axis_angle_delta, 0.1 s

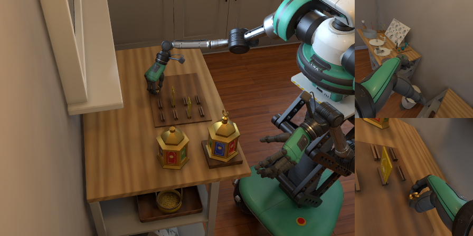R 471 -577 27, 0 1 -100, 94 33 0, 14, tips 15 32 124, 23 61 125, 6 61 125, -10 41 57, -21 40 52. L 534 217 392, 59 -56 -58, -70 -71 -3, 96, tips 15 12 123, 21 -106 124, 4 -106 125, -13 -107 122, -28 -104 102. Base. Camera 1137 772 1298, -36 -62 -70, -86 50 -1

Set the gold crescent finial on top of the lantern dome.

right position: 0.1 0.3 1.8; gripper: 0.0; thumb: 0.1 0.9 -0.3; index: -0.1 -0.5 -0.2; middle: 0.0 -0.6 -0.2; ring: -0.1 0.1 -0.1; little: 0.0 0.1 -0.1
left position: 0.0 0.0 0.0
base: 0.0 0.0 0.0
